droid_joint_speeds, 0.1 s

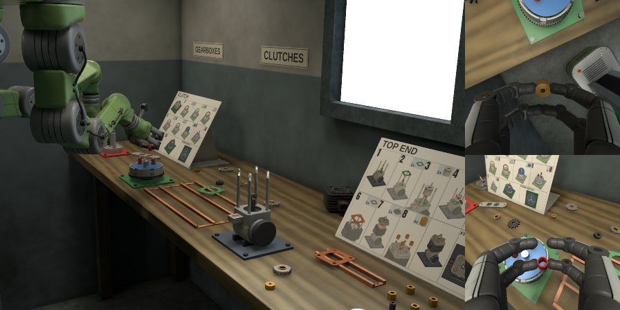R joints -39 -1 57 47 140 64 -79, 633 149 150, 76 21 -61, 26 -96 0, 12, tips 19 -14 131, 18 14 131, -18 14 131, -18 -14 131. L joints 17 -11 84 35 54 -141 84, 503 330 141, 0 0 -100, -68 -73 0, 16, tips 19 16 131, 18 -16 130, -18 -6 130, -18 6 130. Torso joints 719. Base. Camera -532 -1293 548, 72 65 -23, 67 -74 1

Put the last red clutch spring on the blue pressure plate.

[-0.05, 0.11, -0.18, -0.08, 0.14, -0.34, -0.02, 0.91, 0.000, 0.000, 0.000, 0.000, 0.000, 0.000, 0.000, 0.000, 0.000, 0.000, 0.000, 0.000, 0.00, 0.00, 0.00, 0.00, 0.00, 0.00, 0.00, 0.99, 0.000, 0.000, 0.000, 0.000, 0.000, 0.000, 0.000, 0.000, 0.000, 0.000, 0.000, 0.000, 0.000, 0.000, 0.000, 0.00]
